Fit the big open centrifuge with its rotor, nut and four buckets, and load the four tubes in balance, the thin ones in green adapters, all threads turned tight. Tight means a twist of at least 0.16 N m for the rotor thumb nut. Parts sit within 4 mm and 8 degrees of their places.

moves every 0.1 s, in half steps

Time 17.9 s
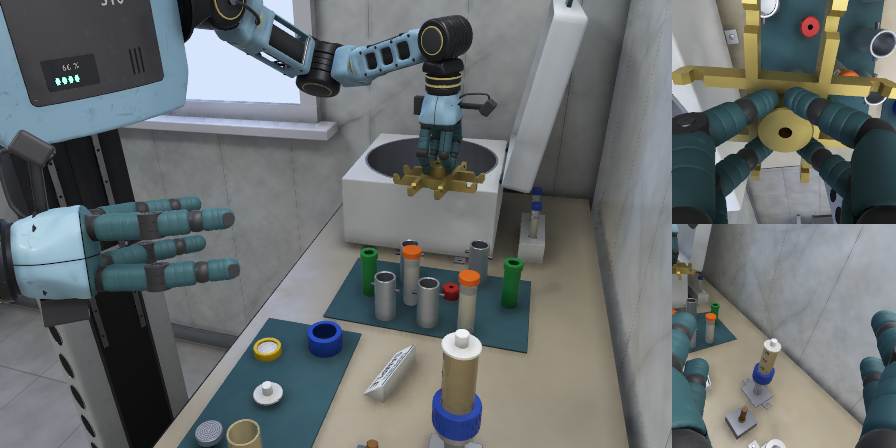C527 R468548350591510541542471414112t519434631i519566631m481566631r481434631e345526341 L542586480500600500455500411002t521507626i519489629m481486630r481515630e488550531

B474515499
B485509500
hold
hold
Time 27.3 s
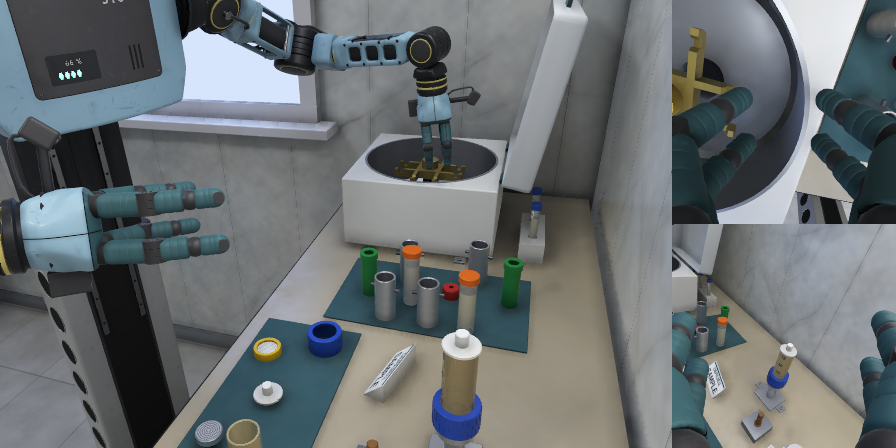C527 R465548358591510541542471414112t519434631i519566631m481566631r481434631e342526349 L548595510513599500491501400041t518528631i519472631m481472631r481528631e476545552

L485518361497478481500
L486536368497480481500
L486556376496480482500
L486572382496482482500
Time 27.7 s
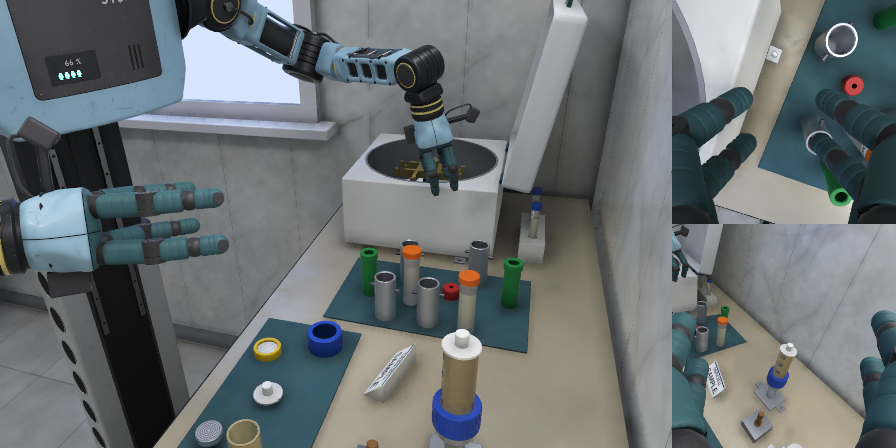C527 R465548358591510541542471414112t519434631i519566631m481566631r481434631e342526349 L546599490522597502502502400041t518528631i519472631m481472631r481528631e483548544

L487580387498482483500
L488588391498484483500
L488590397500486484500e488574404
L489582416499490487500e476568411
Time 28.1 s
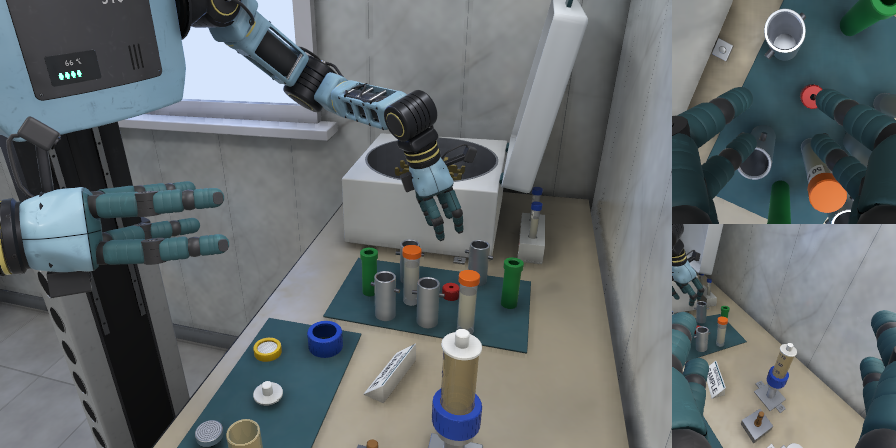C527 R465548358591510541542471414112t519434631i519566631m481566631r481434631e342525349 L545614470532595505514501401041t518528631i519472631m481472631r481528631e483560530

L490568437501494490500e471558424
L493544465500496494500e478538451
hold
L497508497
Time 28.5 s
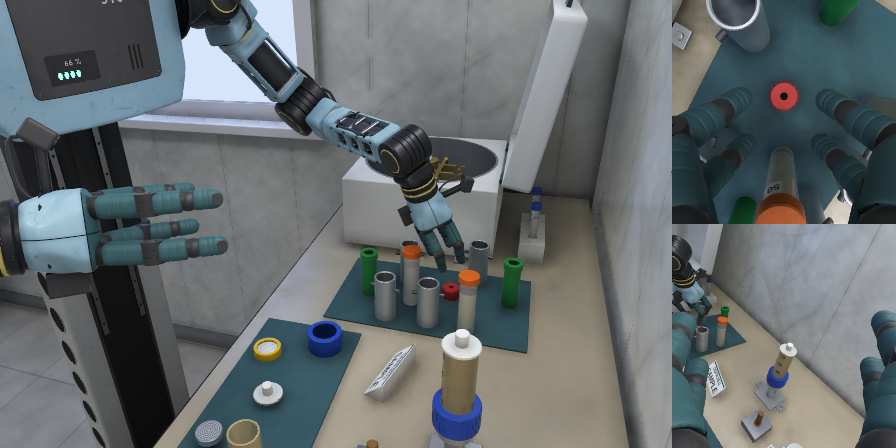C527 R465548357591510541542471414112t519434631i519566631m481566631r481434631e342525349 L544623462535593507518500402041t518528631i519472631m481472631r481528631e480567520

hold
hold
hold
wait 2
L501500504
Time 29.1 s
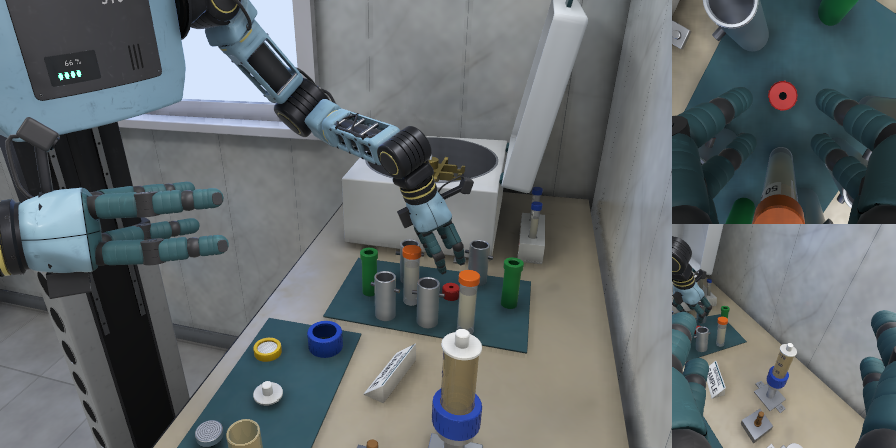C527 R465548357591510541542471414112t519434631i519566631m481566631r481434631e342526349 L544624462536593506518500402041t518528631i519472631m481472631r481528631e479568520

hold
hold
L499500502
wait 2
L514514504
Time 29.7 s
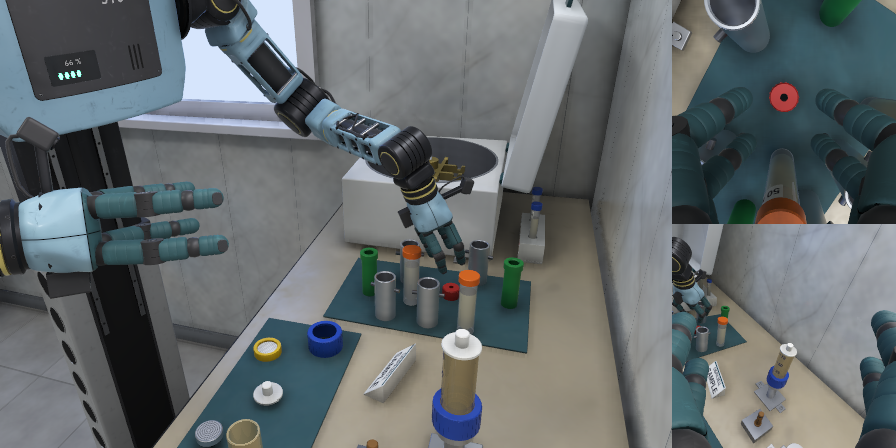C527 R465548358591510541542471414112t519434631i519566631m481566631r481434631e342526349 L544624462536593506518500402041t518528631i519472631m481472631r481528631e479567520

L529530508
L537550508
L537562508
L525562507
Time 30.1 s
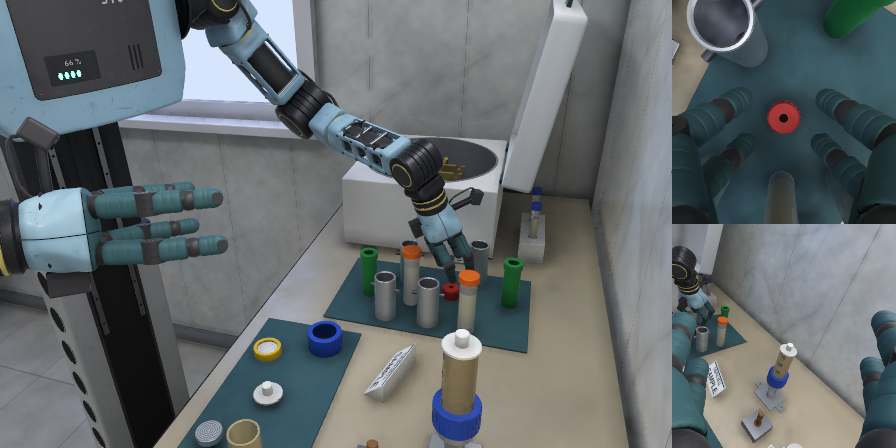C527 R465548358591510541542471414112t519434631i519566631m481566631r481434631e342526349 L549631463535593507518500402041t518528631i519472631m481472631r481528631e480568517

L513556506
L503546503
L499536502
L499522502
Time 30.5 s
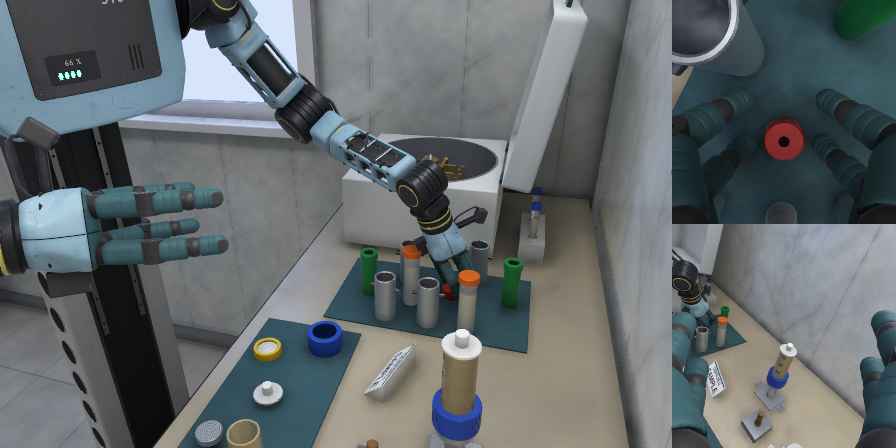C527 R465548358591510541542471414112t519434631i519566631m481566631r481434631e342525349 L551639463535593507518500402041t518528631i519472631m481472631r481528631e480569513

hold
hold
L498500501
L498500501
hold
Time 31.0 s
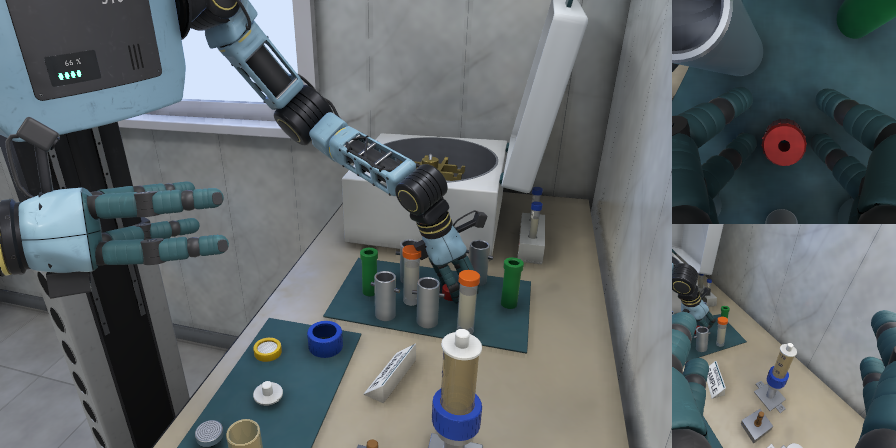C527 R465548358591510541542471414112t519434631i519566631m481566631r481434631e342526349 L551641463536593506518500402041t518528631i519472631m481472631r481528631e480569513

Lm500509501r500490501
Lm500508502r500491502
Lm500508501r500491501
Lm500510500r500490500
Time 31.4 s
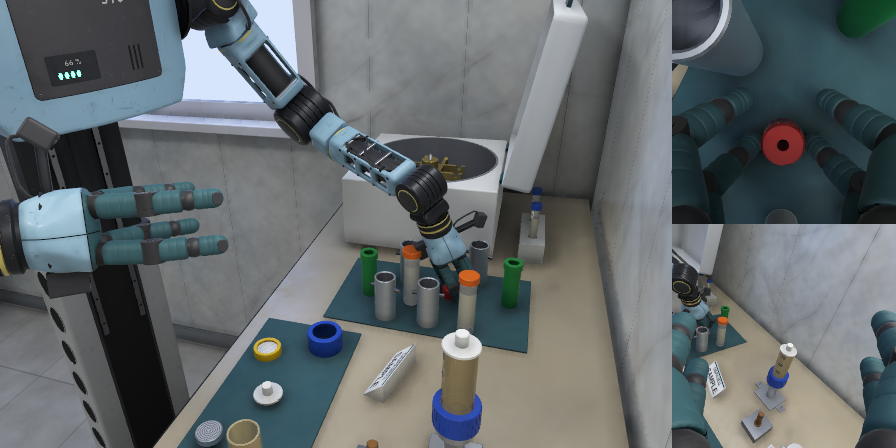C527 R465548358591510541542471414112t519434631i519566631m481566631r481434631e342526349 L551641463536593506518500402041t518528631i519472631m481477633r481522633e480569513

Lm500510500r500489499
Lm500510500r500488499
Lm500512499
hold
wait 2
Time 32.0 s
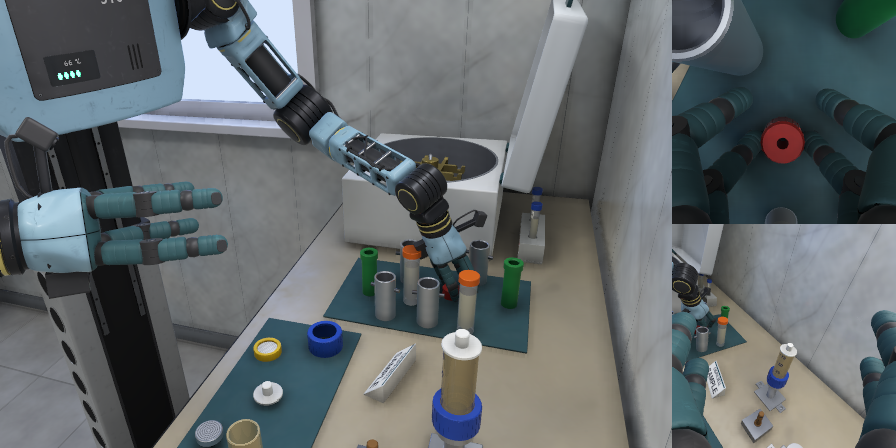C527 R465548358591510541542471414112t519434631i519566631m481566631r481434631e342526349 L551641463535593506518500402041t518528631i519472631m481478635r481521635e480569513

L499478502
L501450504e509490521
L501416511e512482534
L501394521e513476545
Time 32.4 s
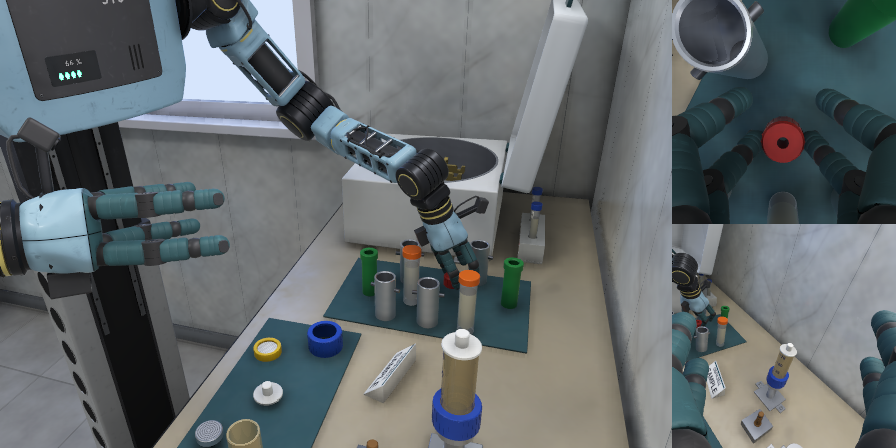C527 R465548357591510541542471414112t519434631i519566631m481566631r481434631e342526349 L552632464536593506518500402041t518528631i519472631m481478635r481521635e481568516

L498386539500498500500e512472555
L499386558
L501392575
L501396583500496500500
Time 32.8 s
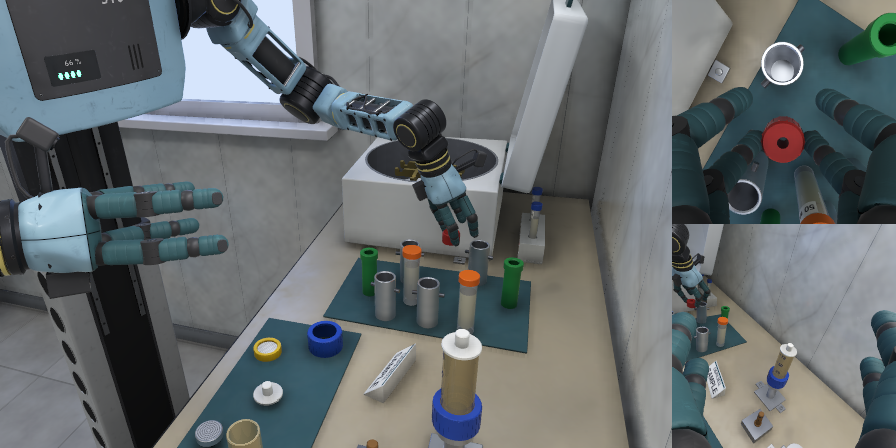C527 R465548358591510541542471414112t519434631i519566631m481566631r481434631e342526349 L552613474536593506518499402041t518528631i519472631m481478635r481521635e482563527

L500400587
L499404591501496502500
L497412596501496502500
L495422604502496501500
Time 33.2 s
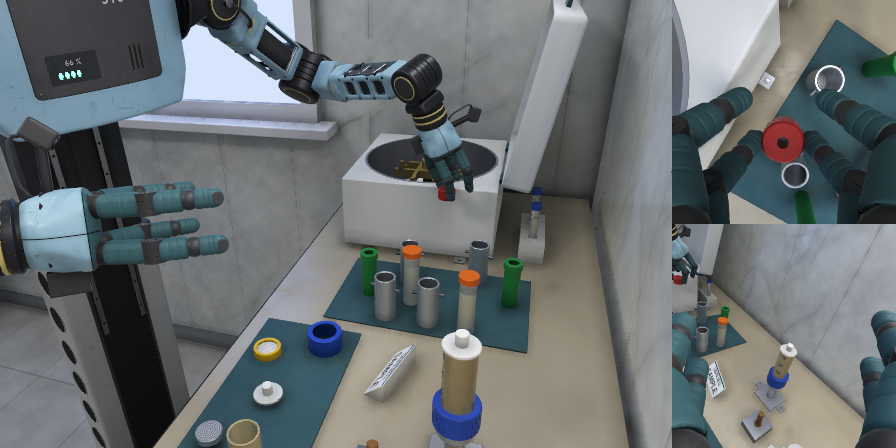C527 R465548358591510541542471414112t519434631i519566631m481566631r481434631e342526349 L552598489535593507521499402041t518528631i519472631m481478635r481521635e480556539

L494444614502494501500
L494464625
L490482630502494501500e438490547
L490490632502494501500e433496540
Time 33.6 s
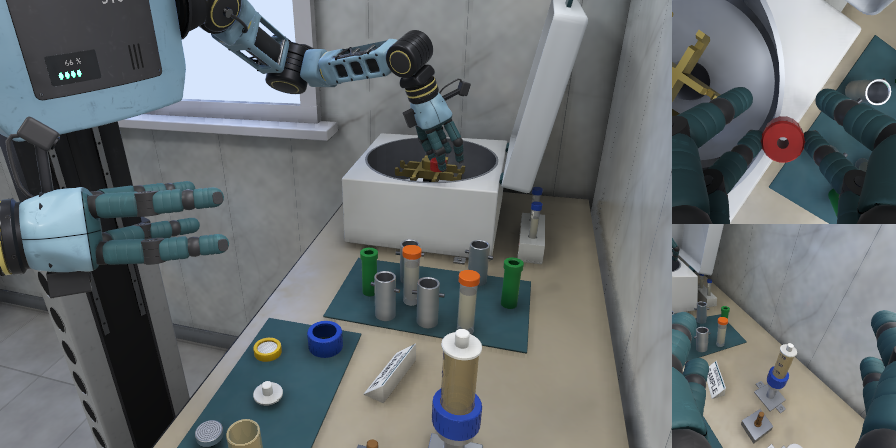C527 R465548358591510541542471414112t519434631i519566631m481566631r481434631e342526349 L551592509535593508523499403041t518528631i519472631m481478635r481521635e472553549

L487496633502494499500e433498534
L485498633502494501500e435500528
L483502632502494499500e438500523
L483506626502494501500
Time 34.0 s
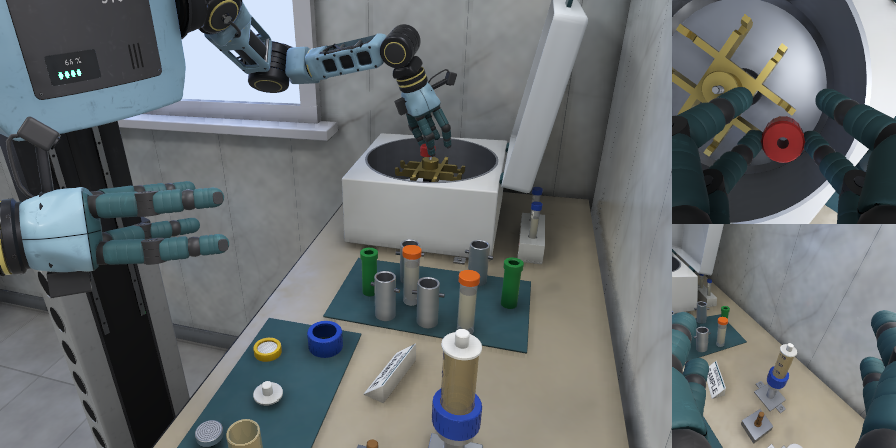C527 R465548358591510541542471414112t519434631i519566631m481566631r481434631e342525349 L549592528535593508526499403041t518528631i519472631m481478635r481521635e460553554

L484514607502494501500
L487518581
L490514551
L494508523502498499500
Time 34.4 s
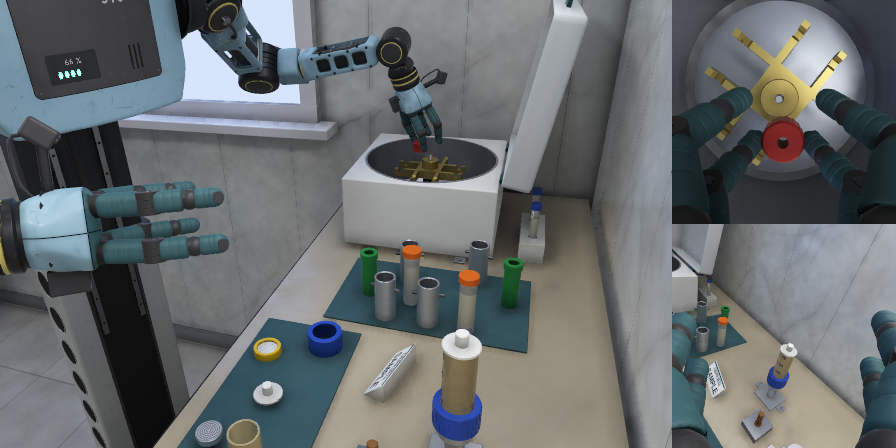C527 R465548358591510541542471414112t519434631i519566631m481566631r481434631e342526349 L547595544534594510528500404041t518528631i519472631m481478635r481521635e454553555

L495502509
hold
L498498501
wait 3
L498498499
hold
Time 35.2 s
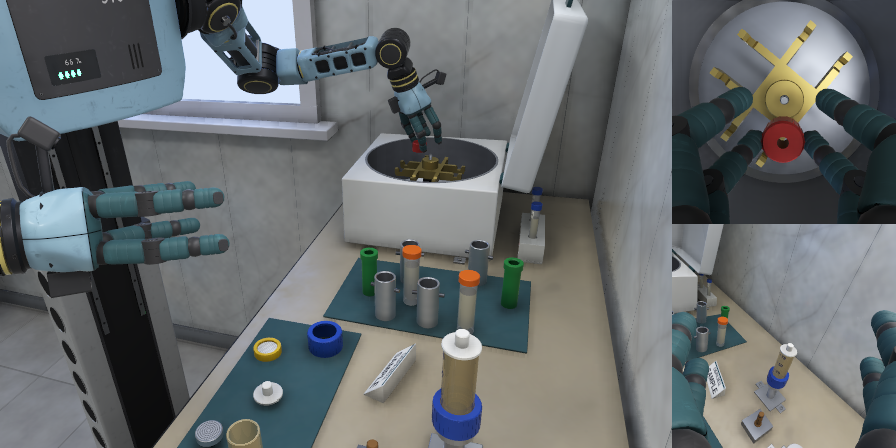C527 R465548358591510541542471414112t519434631i519566631m481566631r481434631e342526349 L547595544535593511529500404041t518528631i519472631m481478635r481521635e453553555

hold
L512496503
L523494506
L535494509
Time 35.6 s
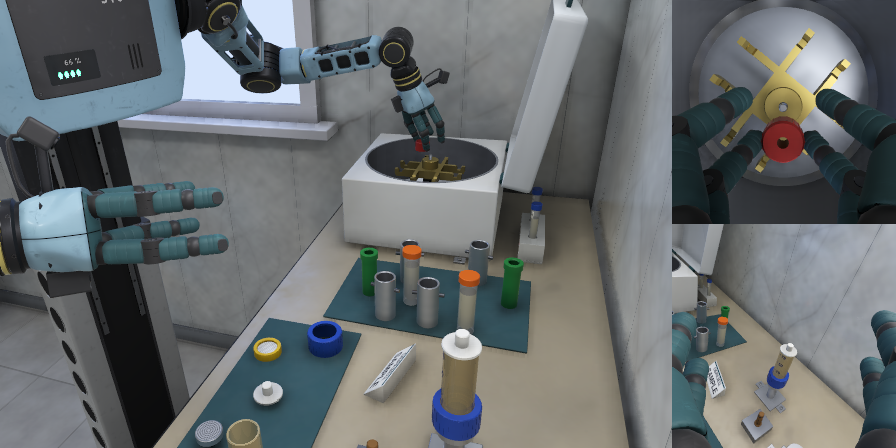C527 R465548358591510541542471414112t519434631i519566631m481566631r481434631e342526349 L549594545534593511529500404041t518528631i519472631m481478635r481521635e455553555

L534496511
L525504509
L511514505
L501522502e502500501
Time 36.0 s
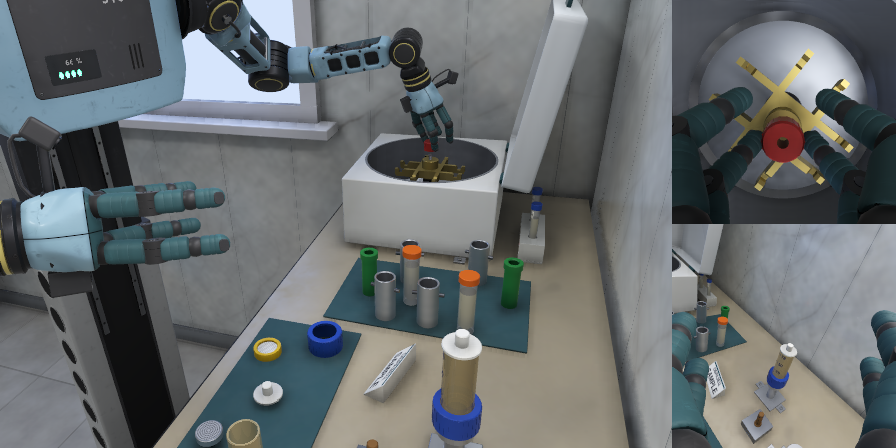C527 R465548358591510541542471414112t519434631i519566631m481566631r481434631e342526349 L553595546534593511529500404041t518528631i519472631m481478635r481521635e460552554

L498524501e498500501
L496520499
L496516499
L498510499
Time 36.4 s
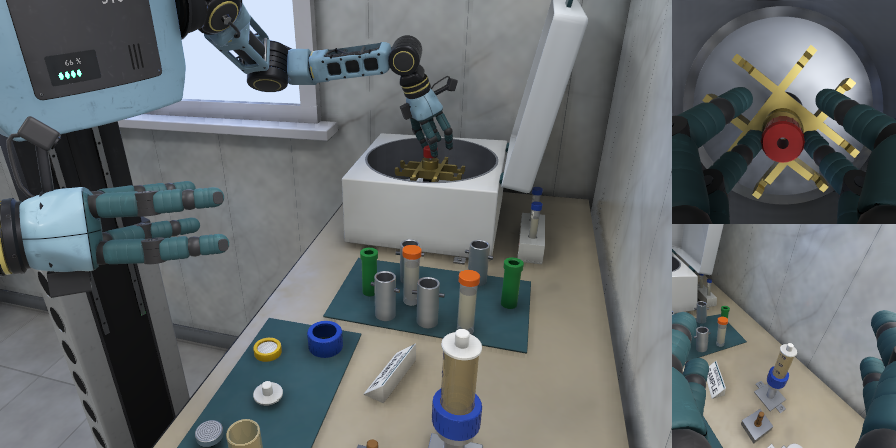C527 R465548358591510541542471414112t519434631i519566631m481566631r481434631e342526349 L553599546535593511529500404041t518528631i519472631m481478635r481521635e459552554

L498506501
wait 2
Lm500509498r500492498
L498500499m500503499r500497499
Lt500501500i500499500m500499500r500501500
Lt500504500i500496500m500497500r500503500
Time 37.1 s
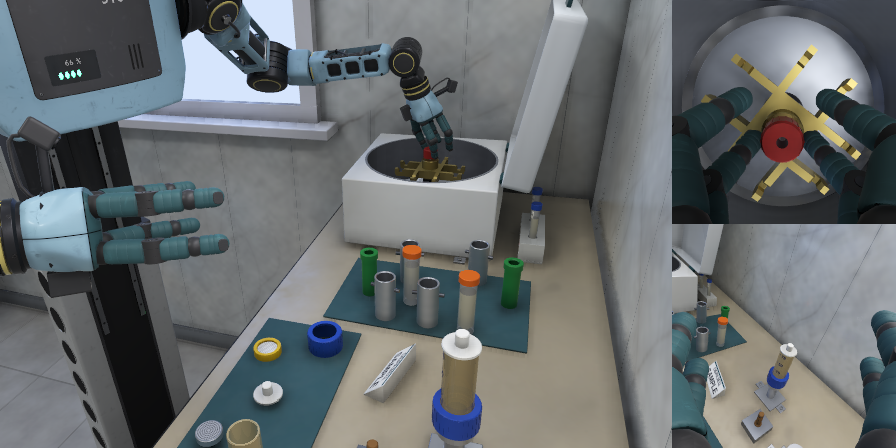C527 R465548358591510541542471414112t519434631i519566631m481566631r481434631e342526349 L553600546535593511529500404041t518529631i519471631m481476635r481522635e459553554

Lm500496499r500504499
Lt500499500i500499500
Lt500496500i500504500m500496498r500505498
Lm500493497r500508497
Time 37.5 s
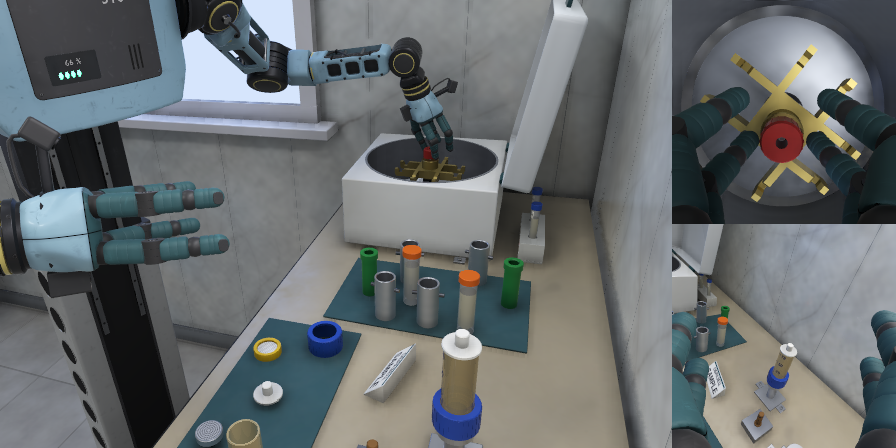C527 R465548358591510541542471414112t519434631i519566631m481566631r481434631e342526349 L553600546535593511529500404042t518529631i519470631m481473634r481526634e459553554

L498500501498500501500m500497497r500505498
L496502501494500513500m500500498r500501498
L494504500491500525500
L492506500491500535500m500502499r500498499
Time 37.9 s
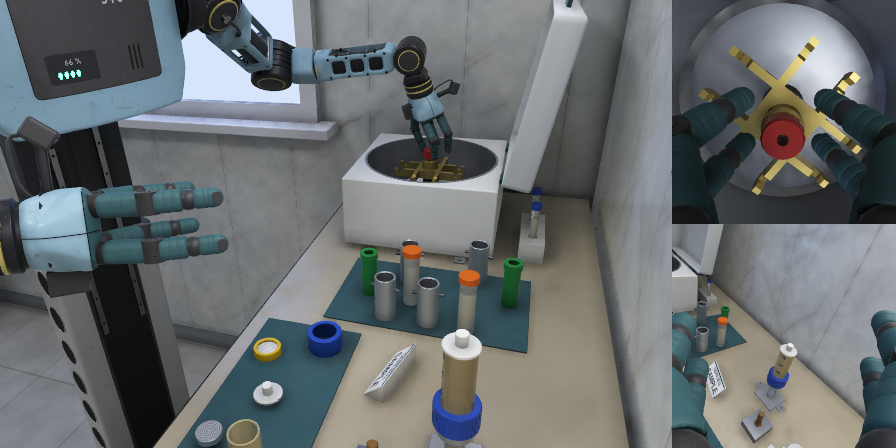C527 R465548358591510541542471414112t519434631i519566631m481566631r481434631e342526349 L553601546526596508529500404038t518527631i519473631m481471632r481528631e462552554

L490508497489500541500
L490508499487500540500m500502500r500499500
L488506499488496538500m500501500
L490502499489470526500
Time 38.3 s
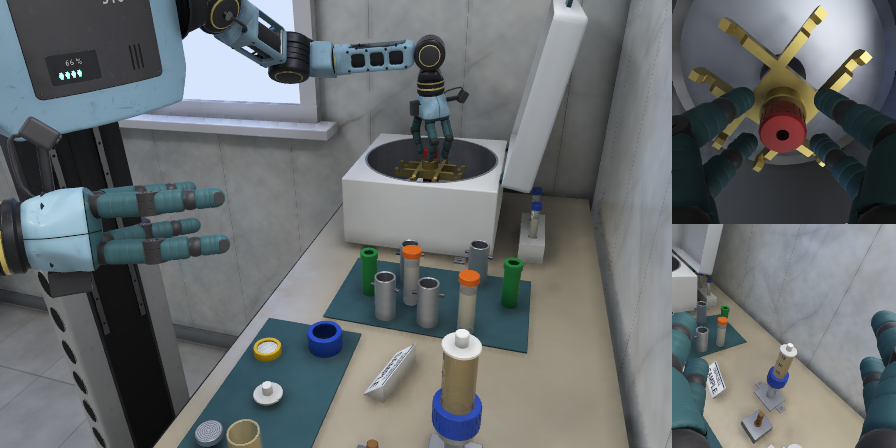C527 R465548358591510541542471414112t519434631i519566631m481566631r481434631e342526349 L551603545504600501530500405038t518527631i519473631m481473631r481527631e471548552

L494498500494438513500e522498489
L496498499499406504500
L496498499500386500500
L498498499500386500500
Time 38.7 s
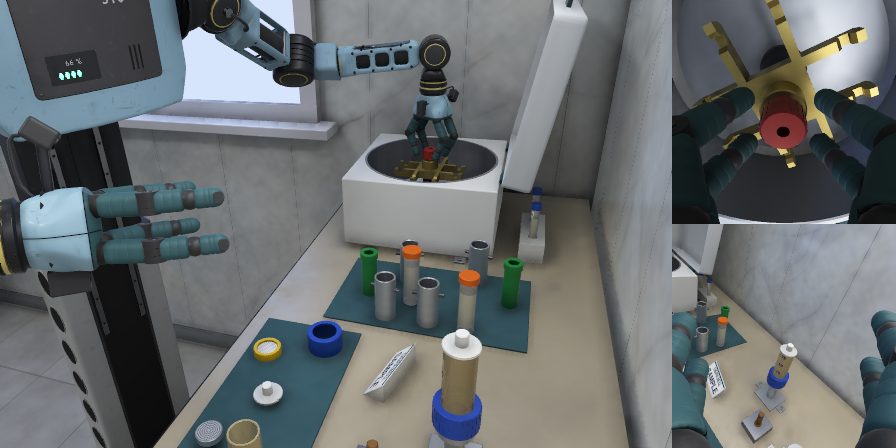C527 R465548358591510541542471414112t519434631i519566631m481566631r481434631e342526349 L550603545500600500575500434038t518527631i519473631m481473631r481527631e474549550

L498498499500398500500
L498500499500432500500
hold
L498498501
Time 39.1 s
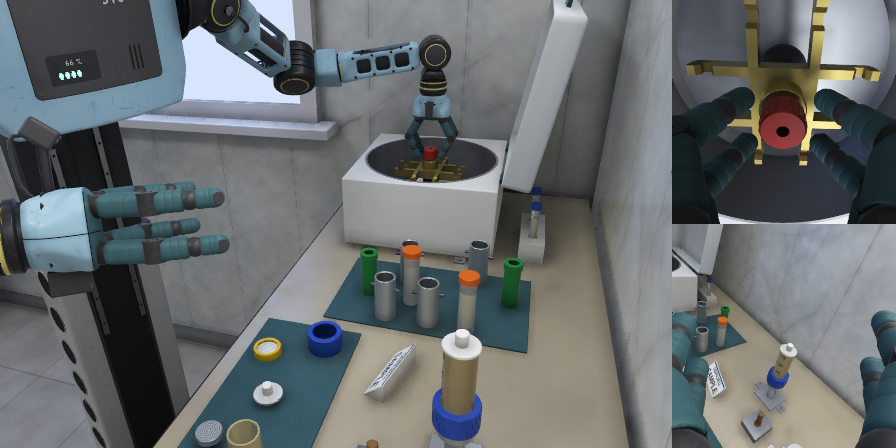C527 R465548358591510541542471414112t519434631i519566631m481566631r481434631e342526349 L550603545500600500594500466038t518527631i519473631m481473631r481527631e474553547

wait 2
L498498499500500500500
hold
Lt501488500i500512500m500512500r500488500
hold
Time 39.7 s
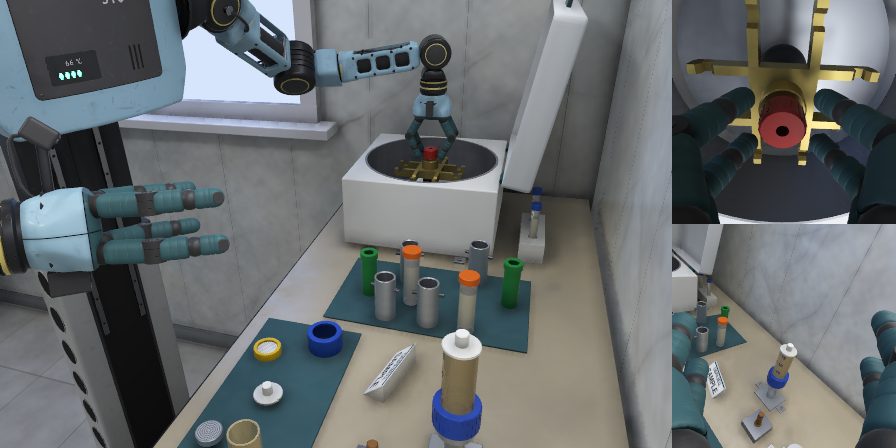C527 R465548358591510541542471414112t519434631i519566631m481566631r481434631e342526349 L551603545500600500594500467034t518525631i519475631m481474631r481526631e474553547

Lt500488500i500512500m500512500r500488500
Lt500497499i500505498m500506498r500494498
Lt500487495i500520492m500520492r500480492
Lt500497499i500505498m500506498r500494498
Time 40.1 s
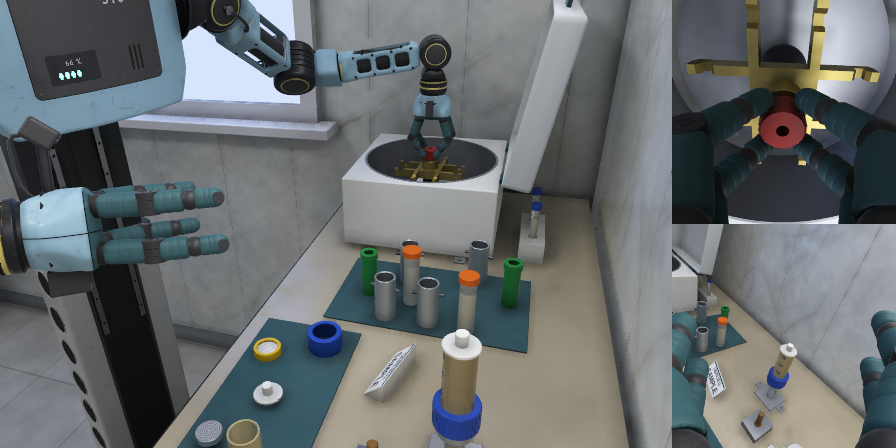C527 R465548358591510541542471414112t519434631i519566631m481566631r481434631e342526349 L551603545500600500594500467013t519515631i519485630m481485631r481515631e474553547

Lt500487495i500520491m500521491r500481491
Lt500478488i500533479m500533479r500468479
L498500501500506500500t500474484i500538472m500538472r500463472e501492504
L498502499500518500500t499480487i500534475m500533475r500467475e500490506
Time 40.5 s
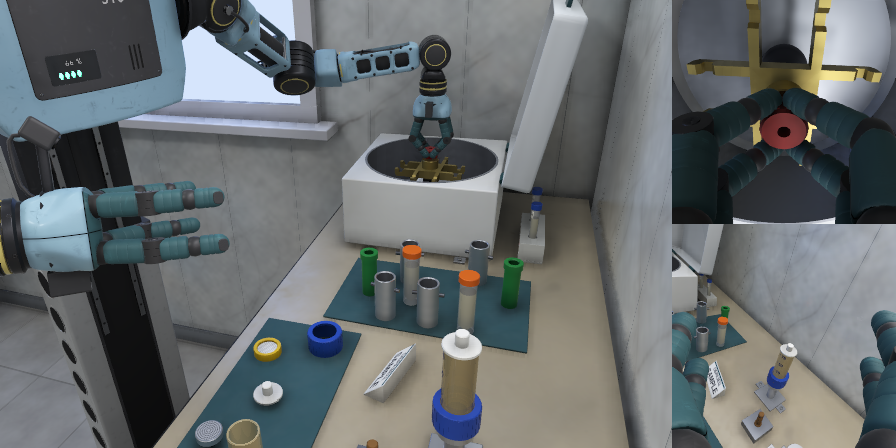C527 R465548358591510541542471414112t519434631i519566631m481566631r481434631e342526349 L550603545500600500594500466000t520506627i519491629m481493628r481508629e474553547

L500502500501538498500t498484491i500531479m500528480r500471480
L502502501501562498500t498487493i500528482m500522484r500476484
L502502501500590500500t498489494i500526484m500520486r500478486
L502502501500614500500i500524486m500519488r500480488
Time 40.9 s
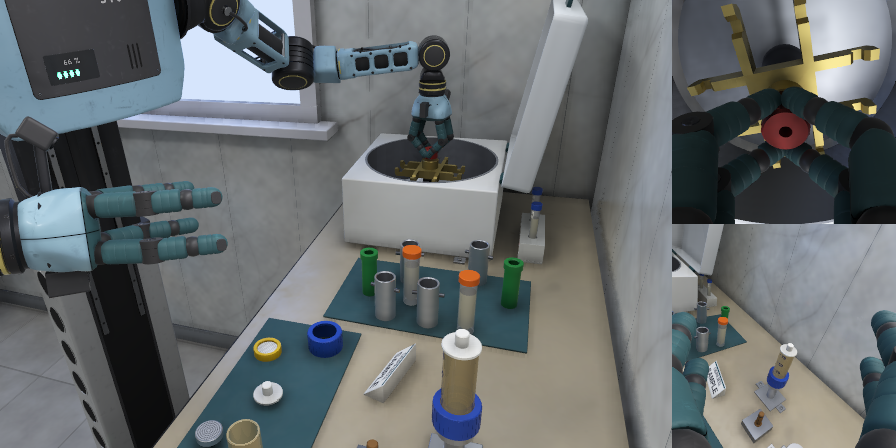C527 R465548358591510541542471414112t519434631i519566631m481566631r481434631e342526349 L550603545500600500579500439000t521506627i519491629m481496627r481506628e474550549

L502502501500630500500t498490495i500523487m500517489r500481489e503470521
L502502501498636499500r500482489
L502502501498638499500t498491496i500522488m500516490r500482490
L502502501498640499500
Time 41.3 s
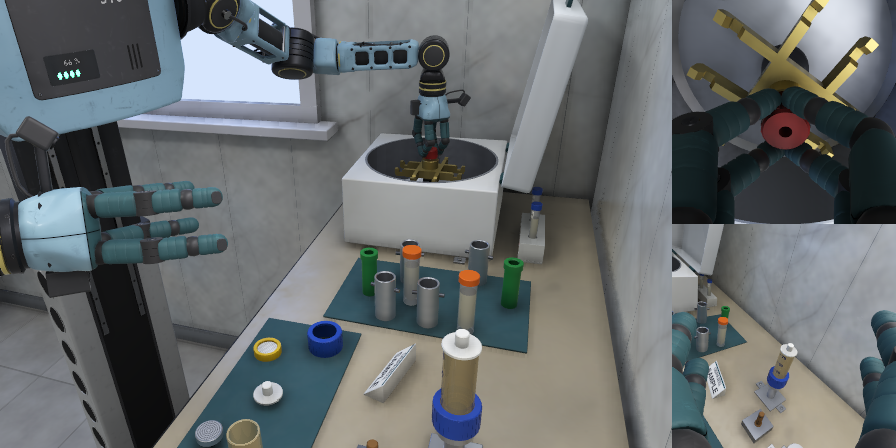C527 R465548358591510541542471414112t519434631i519566631m481566631r481434631e342526349 L550603546500600500515500401000t521506627i519490629m481495628r481506628e474546552

L501502498500640500500i500521488r500483490
L501502498500640500500e505472514
L501502498499640502500t498492496i500520489m500515491r500484491
L501502498499642502500
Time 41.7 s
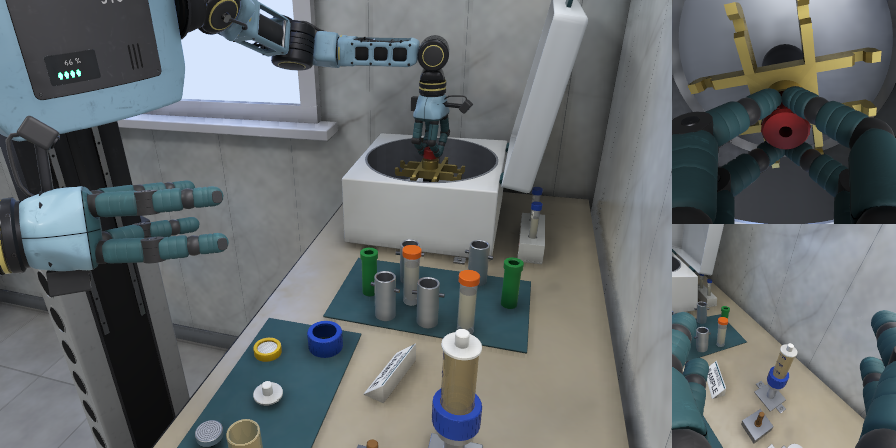C527 R465548358591510541542471414112t519434631i519566631m481566631r481434631e342526349 L550603546500600500438500421000t521506628i519490629m481495628r481506628e475541555

L499502498499642502500i500520490m500514492
L499502498500640500500
L499502498500640500500e504478507
L497502497500640500500
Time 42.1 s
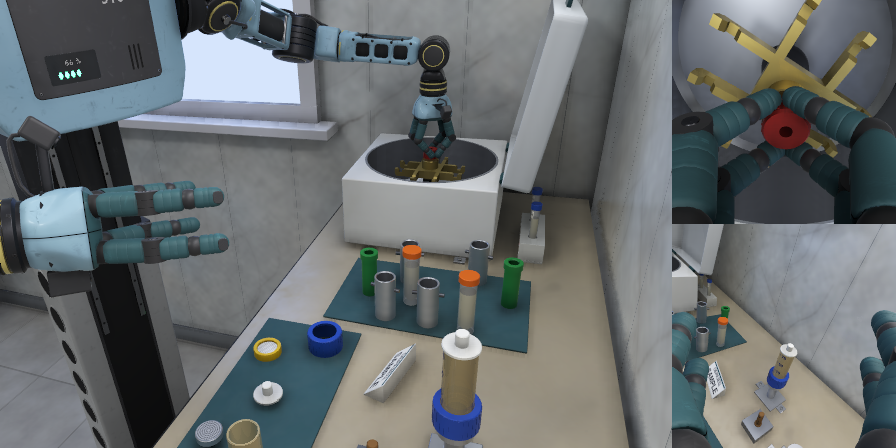C527 R465548358591510541542471414112t519434631i519566631m481566631r481434631e342526349 L551603546500600500400500491000t521507628i519491629m481495628r481506628e475538556

L497502497499640502500
L496502499499640502500
L496502499500640500500
L496500499500640500500e503482505
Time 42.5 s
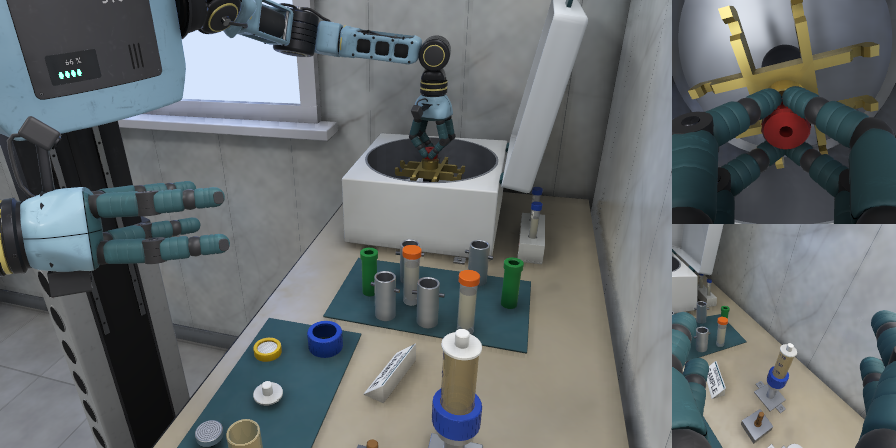C527 R465548358591510541542471414112t519434631i519566631m481566631r481434631e342526349 L551603545500600500425500566000t521507628i519491629m481495628r481506628e476536557

L496500499500640500500
L496502501502640501500
L496500501501640498500
L498500501501640498500
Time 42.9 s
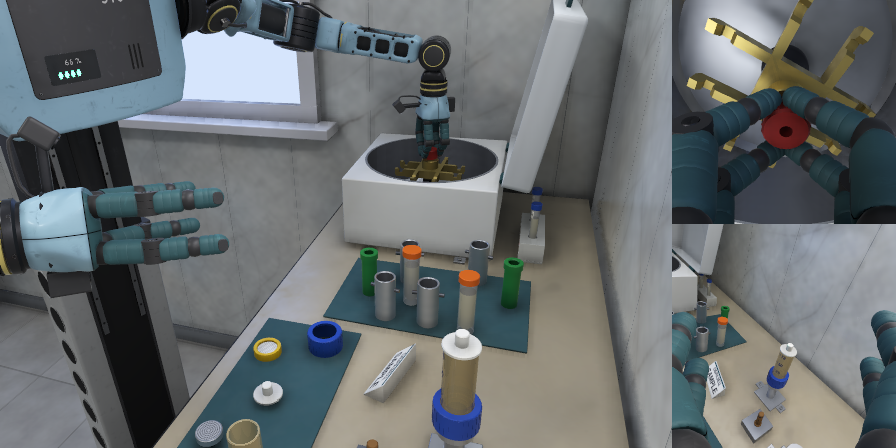C527 R465548358591510541542471414112t519434631i519566631m481566631r481434631e342526349 L551603545500600500497500600000t521507628i519491629m481495628r481506628e476533557

L498500501500640500500e503484503
L498500501500640500500
L498500501500640500500
L499500502501640498500e498506499
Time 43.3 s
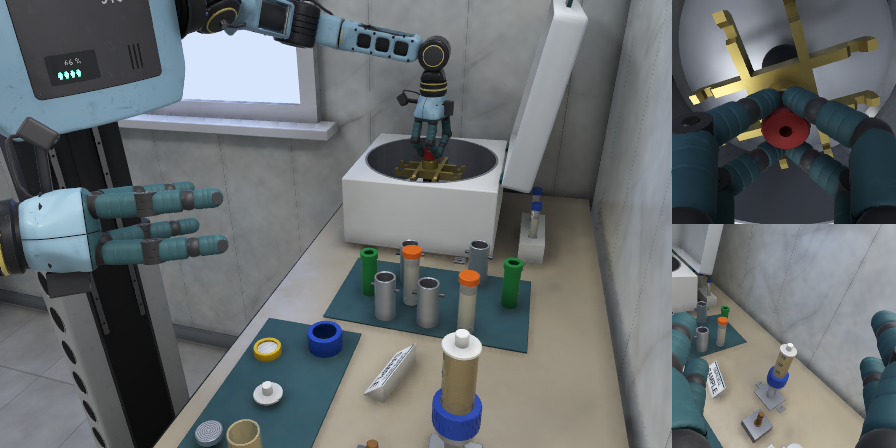C527 R465548358591510541542471414112t519434631i519566631m481566631r481434631e342526349 L550603545499600500571501570000t521507628i519490629m481495628r481506628e477531558

L499500502501632498500
L499500502501618498500
L499500502500590500500
L501500502500552500500
